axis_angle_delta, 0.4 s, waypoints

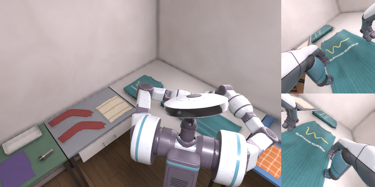R 825 -121 66, 0 -1 -100, 51 86 0, 48, tips 21 24 153, 30 92 155, 6 92 154. L 636 -2 72, 0 1 -100, -51 -86 -1, 48, tips 21 -24 153, 30 -92 154, 6 -92 154. Base. Camera -476 8 1292, 70 26 -66, 30 -95 -5

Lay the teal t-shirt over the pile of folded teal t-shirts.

right position: -0.2 0.4 -3.6; rotation: -0.28 -0.88 -0.38 0.1; gripper: 4.8; thumb: 0.0 0.0 0.0; index: 0.0 0.0 0.0; middle: 0.0 0.0 0.0
left position: -0.2 -0.4 -4.3; rotation: -0.02 -0.28 0.96 0.7; gripper: 4.8; thumb: 0.0 0.0 0.0; index: 0.0 0.1 0.0; middle: 0.0 0.0 0.0
base: 0.0 0.0 0.0
